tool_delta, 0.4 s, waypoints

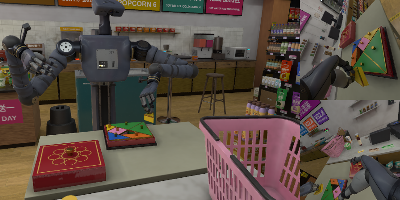R -401 139 1014, 84 50 20, 18 9 -98, 96, tips 15 -12 123, 23 106 124, 6 106 125, -10 40 66, -21 39 59. L 8 355 1152, 27 93 -25, 62 3 78, 4, tips 15 -36 124, 24 -54 125, 6 -57 126, -10 -42 56, -22 -41 51. Base. Camera 482, 0 25 97, 100 -2 0

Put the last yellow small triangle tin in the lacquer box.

R500500500t500500500i500500500m500500500r500499500l500500500 L509460499518501547496t502482494i498508497m500509496r500499500l501501501 B500500500
